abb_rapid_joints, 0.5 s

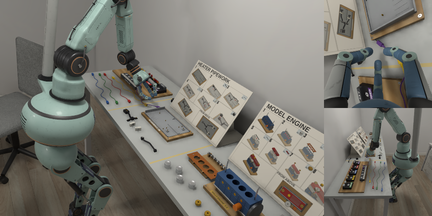R joints -18 26 137 -98 43 -14, 388 -33 70, 40 -54 -74, -44 60 -67, 26, tips 0 -21 147, 18 11 147, -19 11 147. Torso joints 258. Base. Camera -364 -1293 807, 48 73 -48, 86 -50 9
MoveAbsJ [-17.8,25.7,136.6,-98.2,42.8,-14.4], vmax, fine, tool0;
g_MoveTo 26.5;
Set_thumb [0.0,-21.0,146.8];
Set_index [18.4,10.8,146.5];
Set_middle [-18.5,10.8,146.5];
Set_torso [257.6];
Set_base [0.0,0.0,0.0];

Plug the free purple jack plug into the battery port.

MoveAbsJ [-5.4,29.5,133.1,-115.6,30.0,-15.0], vmax, fine, tool0;
Set_thumb [0.0,-21.1,146.8];
Set_index [18.5,10.9,146.5];
Set_middle [-18.6,10.8,146.5];
